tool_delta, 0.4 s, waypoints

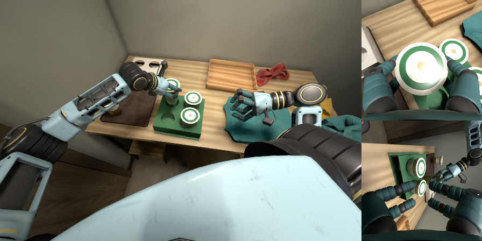R 189 387 274, -87 48 13, -47 -88 13, 22, tips 19 -19 109, 19 19 109, -19 19 109, -19 -19 109. L -49 423 414, 44 75 50, 76 0 -65, 77, tips 19 46 131, 19 -47 131, -19 -42 132, -19 41 132. Base. Camera 1387, 0 87 49, 100 0 0

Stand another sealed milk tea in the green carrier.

R500500500500500500501i500500500m500500500r500500500 L466499538500500500485t500490500i500515500m500510500r500490500 B500500500
